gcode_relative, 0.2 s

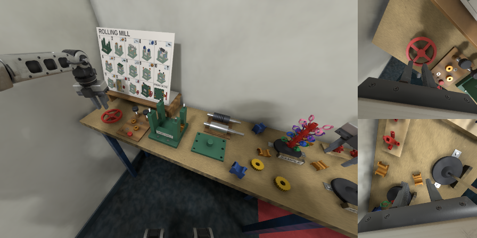R 320 -551 914, 0 0 -100, -98 -20 0, 44. L 575 356 941, 0 0 -100, 0 -100 0, 24. Base. Camera 122 -1 1292, 72 -1 -70, -1 -100 0

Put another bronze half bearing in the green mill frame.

T1 G91 G1 X0.6 Y0.0 Z-8.5
